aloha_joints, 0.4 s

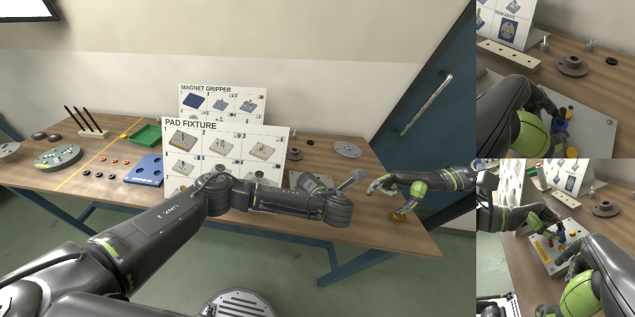R joints 44 58 -25 64 117 -103 -26, 426 -368 1015, -52 52 -68, 70 71 0, 40, tips 15 9 124, 15 84 125, 7 43 74, -10 40 66, -21 39 59. L joints 66 -16 -91 75 11 -94 149, 510 -207 955, 51 -46 -73, -70 -71 -4, 9, tips 16 -30 124, 15 -63 126, 6 -45 63, -11 -43 56, -22 -41 51. Torso joints 457. Base. Head 10 44. Camera 105 10 1430, 71 13 -69, 17 -98 0
[1.161, -0.278, -1.589, 1.306, 0.184, -1.638, 2.603, 0.10, 0.016, -0.030, 0.124, 0.015, -0.063, 0.126, 0.006, -0.045, 0.063, -0.011, -0.043, 0.056, -0.022, -0.041, 0.051, 0.767, 1.008, -0.441, 1.125, 2.048, -1.790, -0.452, 0.42, 0.015, 0.009, 0.124, 0.015, 0.084, 0.125, 0.007, 0.043, 0.074, -0.010, 0.040, 0.066, -0.021, 0.039, 0.059, 0.457, 0.000, 0.000, 0.000, 0.175, 0.760]

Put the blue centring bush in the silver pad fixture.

[1.178, -0.267, -1.567, 1.342, 0.197, -1.660, 2.582, 0.17, 0.015, -0.024, 0.124, 0.015, -0.069, 0.126, 0.006, -0.045, 0.063, -0.011, -0.043, 0.056, -0.021, -0.041, 0.051, 0.767, 1.008, -0.441, 1.126, 2.049, -1.790, -0.451, 0.41, 0.015, 0.009, 0.124, 0.015, 0.084, 0.126, 0.007, 0.043, 0.073, -0.010, 0.040, 0.066, -0.021, 0.039, 0.060, 0.457, 0.000, 0.000, 0.000, 0.174, 0.760]
